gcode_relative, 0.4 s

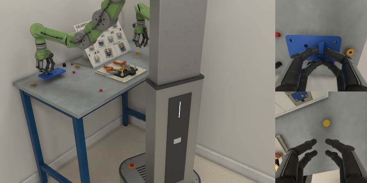R 549 -149 91, 0 1 -100, 20 -98 -1, 22, tips 19 -19 147, 18 19 146, -18 19 146, -18 -19 147. L 478 527 57, 2 -4 -100, -43 90 -5, 7, tips 19 11 145, 18 -12 146, -18 -1 143, -18 9 144. Base. Camera -1185 742 776, 79 -39 -48, -45 -89 -1

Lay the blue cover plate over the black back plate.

T1 G91 G1 X-0.2 Y-0.6 Z0.4 A0.0 B0.0 C0.0 S7.3
T1 M100 (thumb) 0.0 8.1 -3.0
T1 M100 (index) 0.0 -10.9 -4.0
T1 M100 (middle) 0.0 -11.3 -4.1
T1 M100 (ring) 0.0 11.9 -4.1
T2 G91 G1 X-1.4 Y-5.1 Z12.7 A0.0 B0.0 C0.0 S0.0
